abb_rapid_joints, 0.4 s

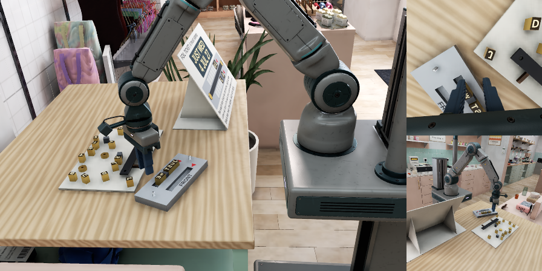R joints -5 34 10 109 -9 38 -23, 534 106 67, 0 0 -100, 68 -73 0, 26. Torso joints 559. Base. Camera 253 916 629, 13 -86 -49, -99 -11 -6
MoveAbsJ [-4.9,33.9,9.7,108.9,-8.6,37.6,-23.3], vmax, fine, tool0;
g_MoveTo 26.0;
Set_torso [559.0];
Set_base [0.0,0.0,0.0];

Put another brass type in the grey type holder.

MoveAbsJ [-11.8,40.6,-2.6,94.7,2.4,44.6,12.3], vmax, fine, tool0;
